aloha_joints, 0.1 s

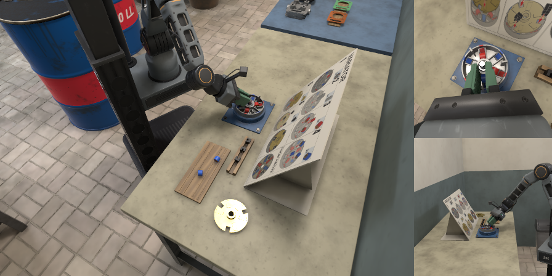R joints 92 18 121 76 48 55, 178 -444 73, 71 -34 -62, -43 -90 0, 13. Torso joints 346. Base. Camera -248 -947 706, 28 54 -79, 85 -53 -5
[1.612, 0.310, 2.107, 1.333, 0.841, 0.953, 0.14, 0.346, 0.000, 0.000, 0.000]

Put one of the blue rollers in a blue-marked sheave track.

[1.612, 0.336, 2.112, 1.360, 0.834, 0.914, 0.00, 0.346, 0.000, 0.000, 0.000]
